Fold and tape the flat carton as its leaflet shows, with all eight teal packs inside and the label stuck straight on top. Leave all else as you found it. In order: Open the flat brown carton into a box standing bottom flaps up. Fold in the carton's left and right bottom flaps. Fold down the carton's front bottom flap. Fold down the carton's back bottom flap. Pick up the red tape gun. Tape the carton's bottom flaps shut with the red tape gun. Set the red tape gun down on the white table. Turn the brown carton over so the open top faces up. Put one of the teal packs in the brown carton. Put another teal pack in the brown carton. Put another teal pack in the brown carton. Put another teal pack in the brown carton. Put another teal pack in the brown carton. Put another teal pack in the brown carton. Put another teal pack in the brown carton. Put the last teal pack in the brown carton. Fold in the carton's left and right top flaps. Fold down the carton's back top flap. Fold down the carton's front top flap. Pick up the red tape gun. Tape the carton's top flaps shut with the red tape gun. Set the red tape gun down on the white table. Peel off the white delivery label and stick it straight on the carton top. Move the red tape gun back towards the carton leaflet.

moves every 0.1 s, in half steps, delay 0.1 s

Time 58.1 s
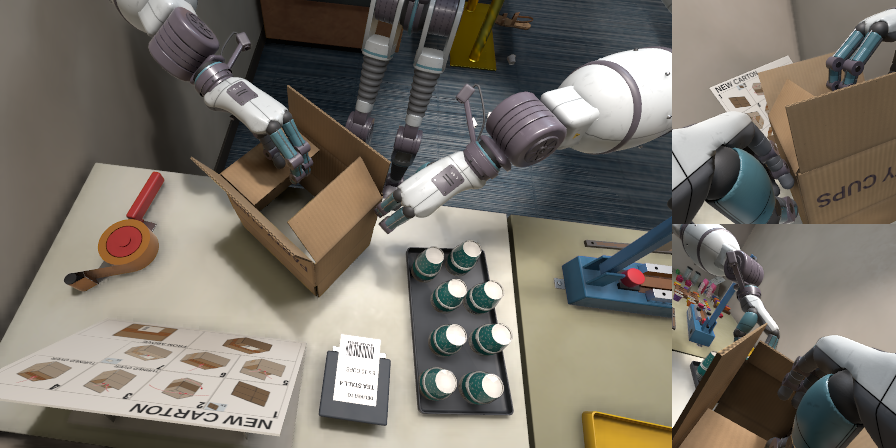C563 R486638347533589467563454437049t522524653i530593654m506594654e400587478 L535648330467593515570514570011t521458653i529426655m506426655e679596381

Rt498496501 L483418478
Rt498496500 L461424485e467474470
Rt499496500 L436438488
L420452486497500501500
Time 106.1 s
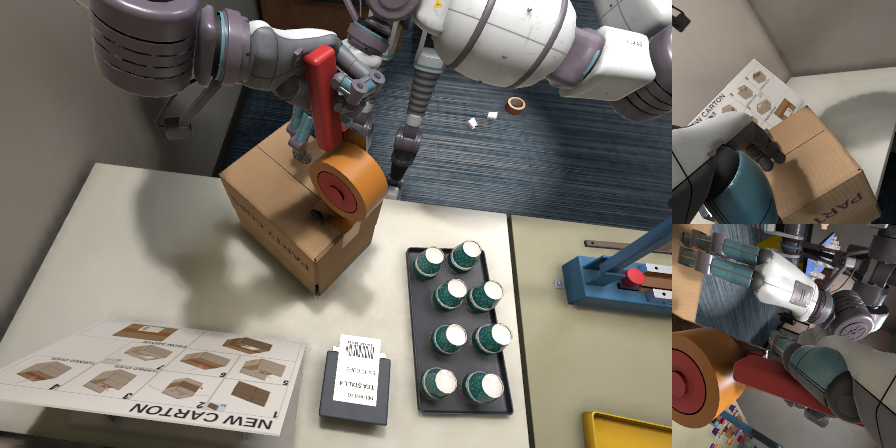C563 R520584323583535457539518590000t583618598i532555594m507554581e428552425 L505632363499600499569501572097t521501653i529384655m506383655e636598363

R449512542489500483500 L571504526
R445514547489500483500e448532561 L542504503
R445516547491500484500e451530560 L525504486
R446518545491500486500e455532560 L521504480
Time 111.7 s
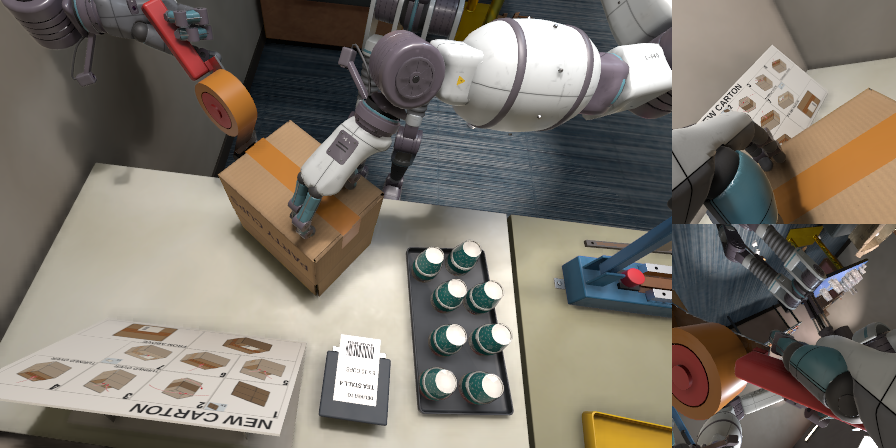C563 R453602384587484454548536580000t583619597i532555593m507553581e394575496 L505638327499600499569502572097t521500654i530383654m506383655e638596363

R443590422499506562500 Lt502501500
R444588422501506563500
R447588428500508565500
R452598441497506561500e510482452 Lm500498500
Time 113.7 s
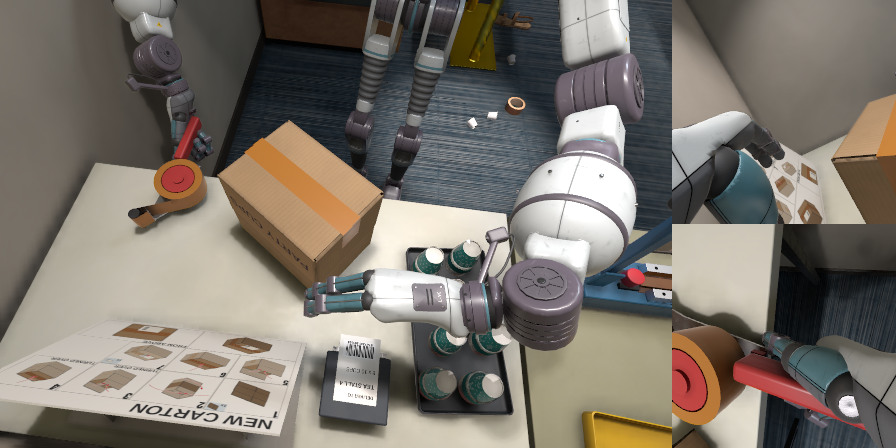C563 R432693393573526437464593496000t590613601i531555593m507553581e395584518 L516639283447585506585553499110t521507653i530377654m506376654e624617369

R494522498505500487500
L493504497501500498500
hold
hold
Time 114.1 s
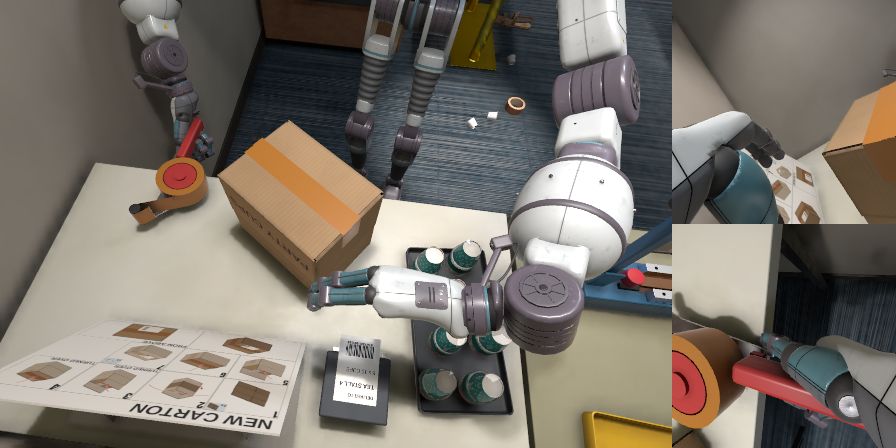C563 R432694394572526436461592493000t591612602i531554593m506553581e395584519 L516640284447585505585553494110t521507653i530377654m506376654e623617369

hold
hold
L491504494
L488506491
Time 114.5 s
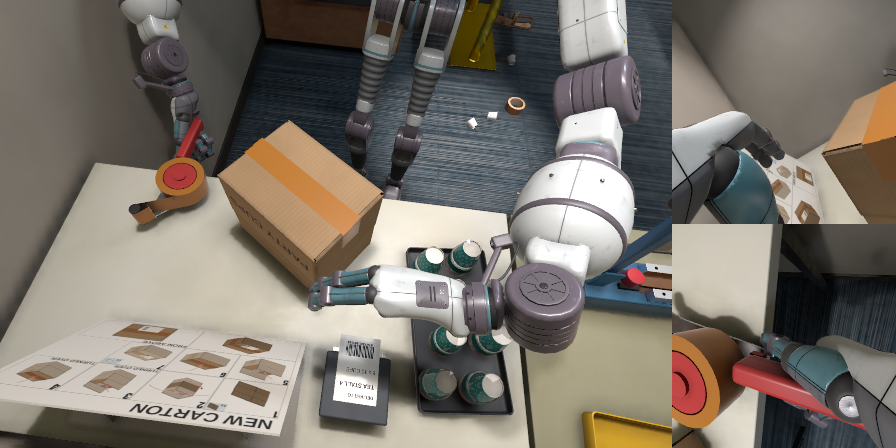C563 R432694394572526436461592493000t591612602i531554593m506553581e395584519 L516640284448585505585553494110t521507653i530377654m506376654e623617369

hold
hold
hold
Rt495505497i501501495m501503496 L510516506481520503500
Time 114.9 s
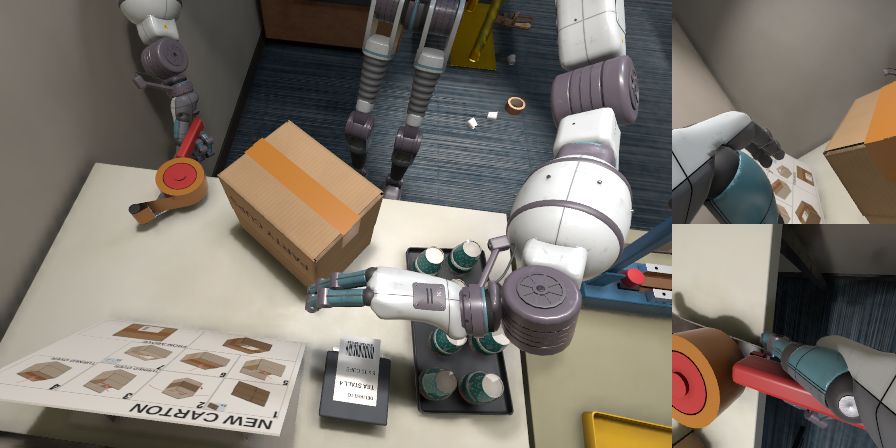C563 R432694394572526436461592493000t591612602i531554593m506553581e395584519 L515640283448585505585553494110t521507653i530377654m506376654e622617369

R491520501510498485500i500508512m501506519 L523530518464542510500
R481518505510498487500i501531531m500531548 L530538522454552512500
R466516510509498488500i501540530m500551553 L526536521453552510500
R450512519509500493500i501535521 L524532520454554508500
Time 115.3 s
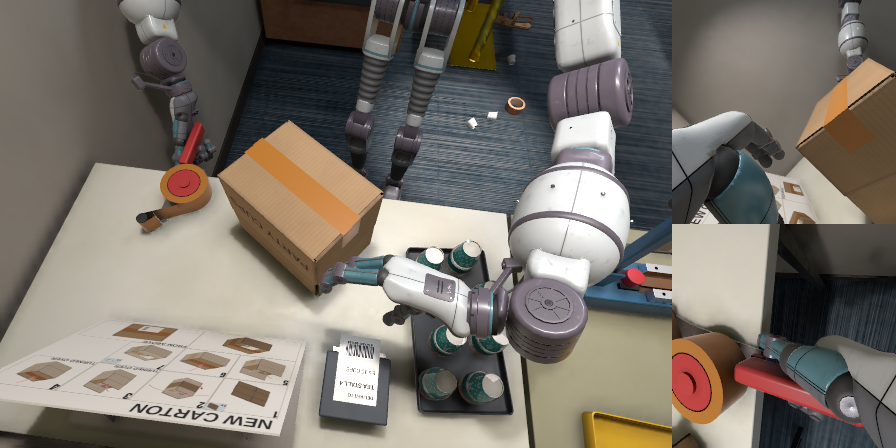C563 R430695395572526436461592494000t593609603i532571616m507567616e395584519 L520645287442582499575552458110t521507653i530377654m506376654e621618369

R437506529509500495500t491509495i501521509 L527534524457552507500
R430482535508500497500t489510495i501510503 L537556536467540502500e517508505
R433446529506502500500t493505498 L548582549480526501500e543534523
R457410517t498501500i500501500 L539608549491514501500e533548532
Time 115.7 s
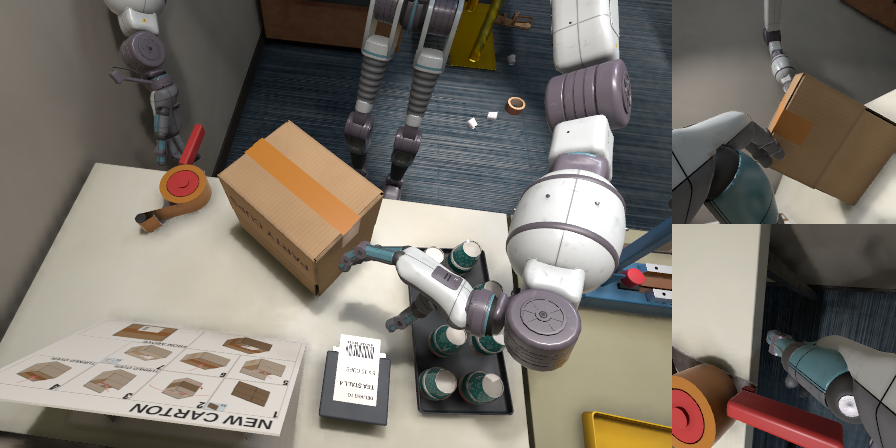C563 R417693400572529437460592498000t584618598i533600630m507604637e395582524 L526655293439579495554538425110t521507653i530377654m506376654e621618369

R483390504 L519616540e507548531
R496384494 L500582522e495530519
R497394492 L495534507e495510507
R497432497
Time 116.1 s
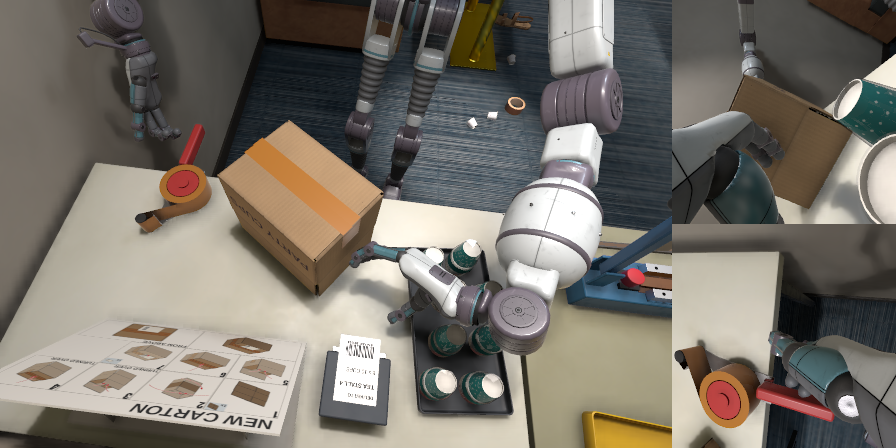C563 R413670401571531436460591500000t583618598i533601630m507605637e395572533 L530673299438578496551537422110t521507653i530377654m506376654e625627375

R500474500
hold
hold
hold
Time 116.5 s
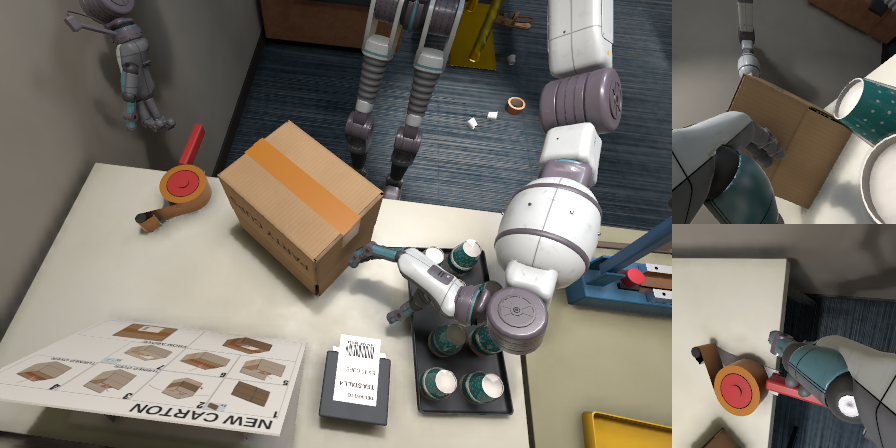C563 R413664400571531437460592499000t583618598i533601630m507605637e396569536 L530673300438578496551537422110t521507653i530377654m506376654e625627375

hold
L501500503
R501502503 L505500504
R501502503 L507500505
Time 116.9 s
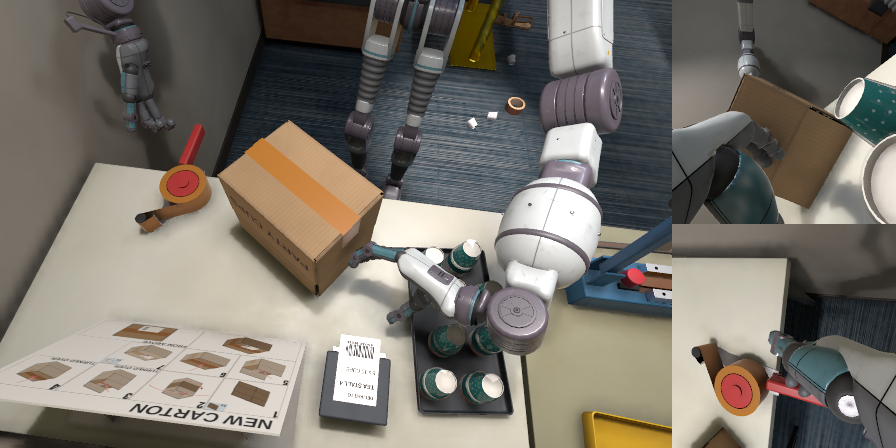C563 R413664400571530437460592499000t583618598i533601630m507605637e396569536 L530673300438578496551537422110t521507653i530377654m506376654e625627375

hold
hold
L498502499
hold
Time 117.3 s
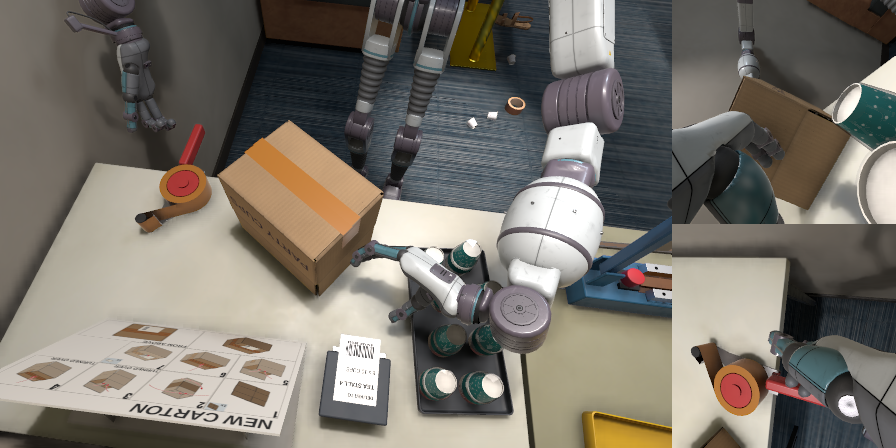C563 R413664401571530437460592499000t583618598i533601630m507605637e396569537 L531673300438578496551537422110t521507653i530377654m506376654e626628375

Rt504495503i500501503m500501501
Rt515470520i499507515m500504505
Rt505432543i498521522m499512511
Rt469401551i497527517m499520514
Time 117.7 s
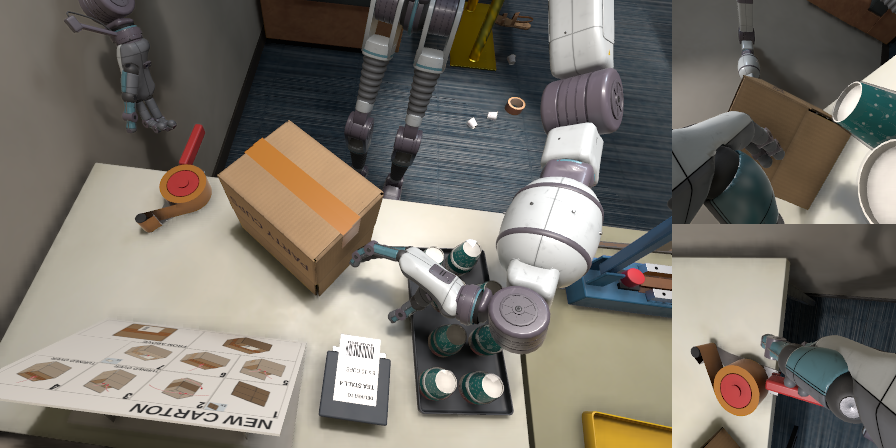C563 R413664401571530437460592499000t593602610i533606641m507608641e396569537 L531673300438578496551537422110t521507653i530377654m506376654e626628375

Rt430403536i498516508m499519511
Rt435431513
Rt465466498i499501500m500505502
Rt485486496
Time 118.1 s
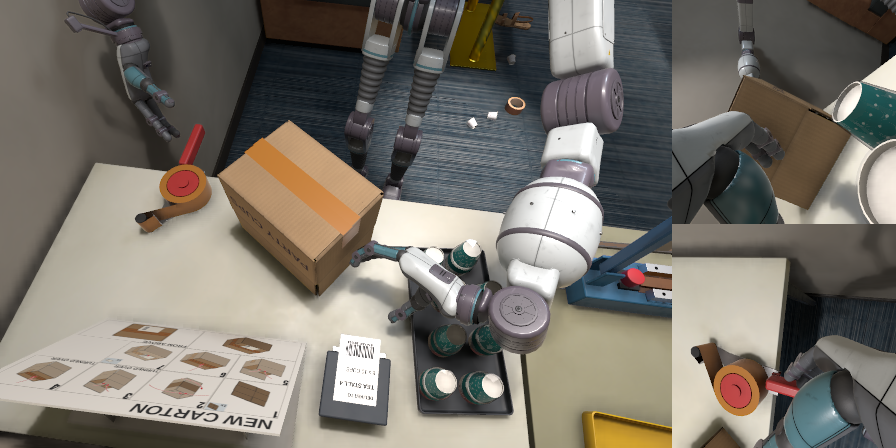C563 R413664401571530437460592499113t531495655i530628654m506629654e396569536 L531673300438578496551537422110t521507653i530377654m506376654e626628375

hold
hold
hold
Rt499499500
hold
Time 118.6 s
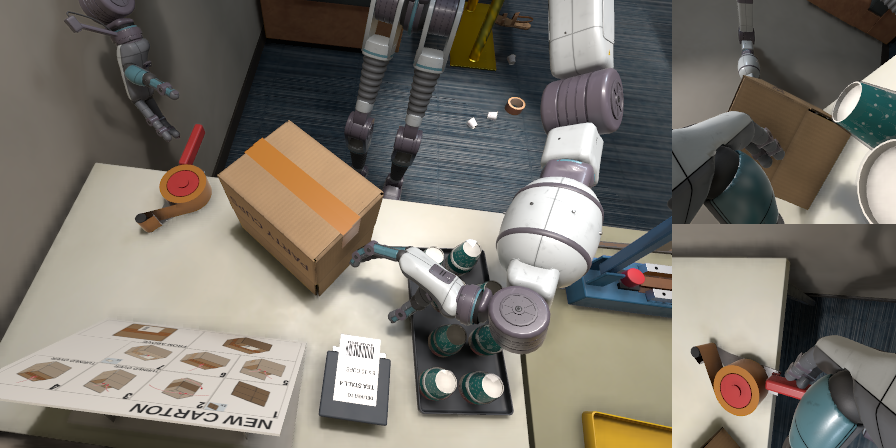C563 R413664401571530437460592499119t522487652i530630653m506630654e396569536 L531673300438578496551537422110t521507653i530377654m506376654e626628375

hold
R502494501504498500500i500498501m500499500
R502464501525496501500t500504501i500493501m500496500
R502428501550494504500t500506501m500495500
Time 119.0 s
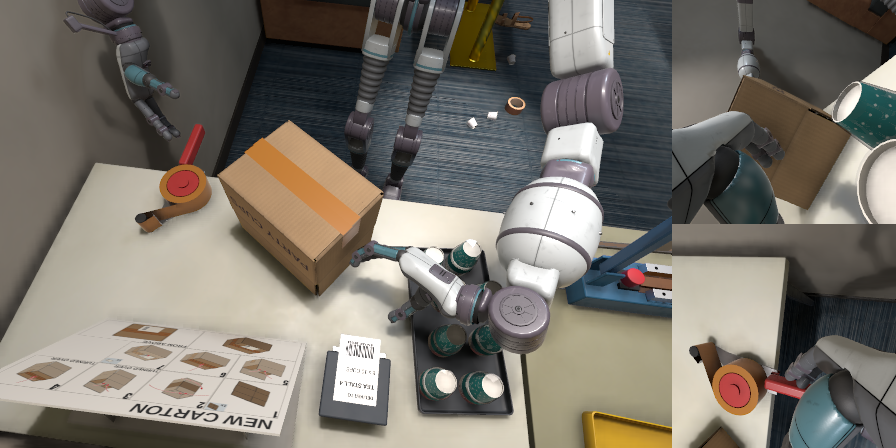C563 R413664401572532438460592502119t521486652i530629654m506630654e396569536 L531673300438578496551537422110t521507653i530377654m506376654e626628375

R503398497562494505500t500504501m500494500 L502500501
R511388494564498501500t500505501i500499500m500499500
R536420469553504495500t500501500i500501500m500498500e487504407 L502504501
R568468436539508487500t500501500 L499502502500498500500
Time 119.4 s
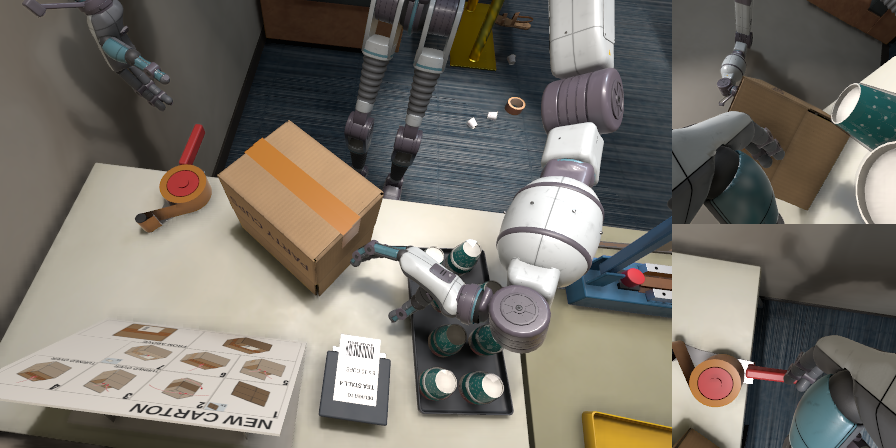C563 R415644401571555457459583538111t522493653i529623654m506625654e394568529 L531673300438578496551537422110t521507653i530377654m506376654e626628375

R589518417516514476500
R593546416493520467500 L500502500
R590552430473524459500
R586546446457524455500i500499500 L500496504
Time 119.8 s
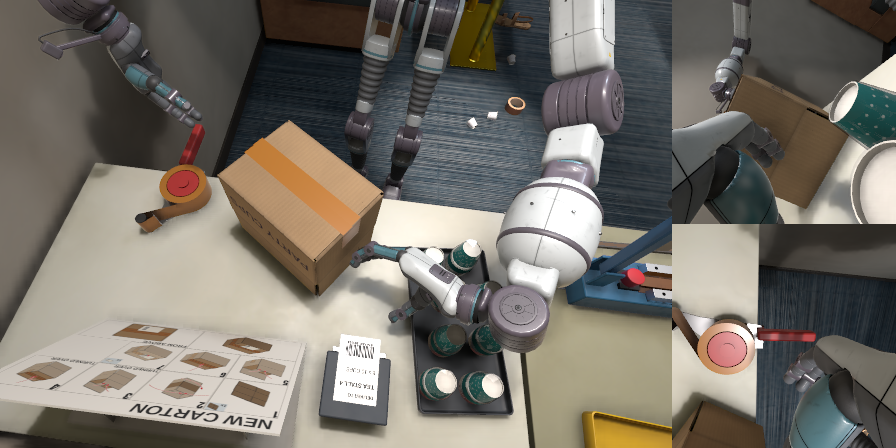C563 R433648384576545452479586547110t522493653i529624654m506624654e393573510 L531674300438578496552537423110t521507653i530377654m506376654e627628376

R576538459450522457500
R565532465450522459500
R564524458454518465500e509548504
R567522449462514472500e512556481 L500502500
